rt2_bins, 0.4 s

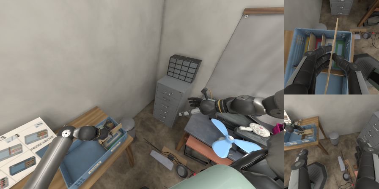R 400 -394 406, 68 38 -62, 43 -90 -8, 126, tips 0 -75 145, 23 74 147, 0 74 147, -23 74 147. L 549 78 149, 37 -36 -86, -83 -54 -13, 0, tips 0 8 143, 23 -6 146, 0 -7 146, -23 -8 146. Base. Camera 133 -29 815, 73 -25 -64, -33 -94 0

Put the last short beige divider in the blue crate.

0 128 128 128 128 128 128 0 128 128 128 128 128 128 128 128 128 128 128 128 125 133 117 127 130 138 255 128 129 129 128 128 128 128 128 128 128 129 128 128 128 128
